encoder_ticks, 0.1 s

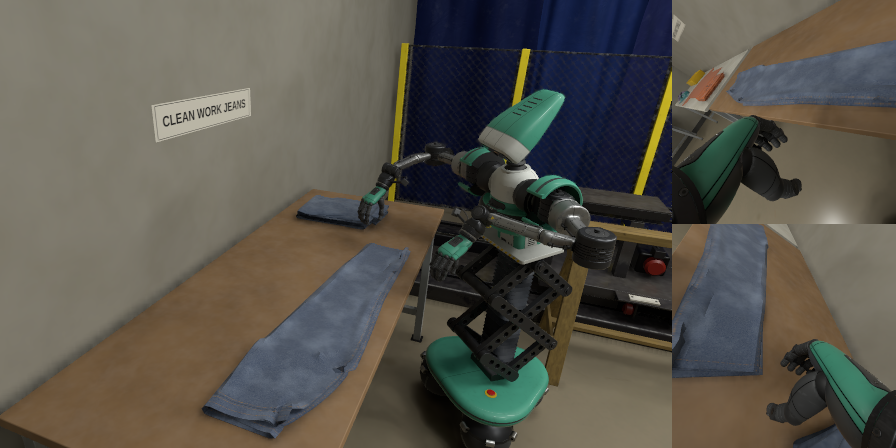R joints 94 88 -88 121 80 -51 17, 478 -301 902, -2 3 -100, 94 35 -1, 60, tips 14 9 125, 21 84 125, 4 84 126, -13 85 122, -28 87 109. L joints 97 73 -91 142 50 -79 82, 426 191 907, 1 -3 -100, -99 -14 0, 59, tips 15 -10 125, 21 -84 126, 4 -84 126, -13 -85 122, -27 -87 109. Torso joints 204. Base. Camera 1185 1329 1620, -29 -87 -39, -95 30 4
3122,3050,1045,3427,2962,1467,2236,60,14,9,125,21,84,125,4,84,126,-13,85,122,-28,87,109,3156,2880,1010,3661,2620,1146,2978,59,15,-10,125,21,-84,126,4,-84,126,-13,-85,122,-27,-87,109,204,0,0,2048

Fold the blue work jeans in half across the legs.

3120,3036,1050,3382,3049,1476,2101,60,15,9,125,21,84,125,4,85,126,-13,85,122,-28,87,109,3154,2740,1014,3654,2609,1043,3103,59,15,-9,125,21,-84,126,4,-84,126,-13,-85,122,-27,-87,109,203,0,0,2048
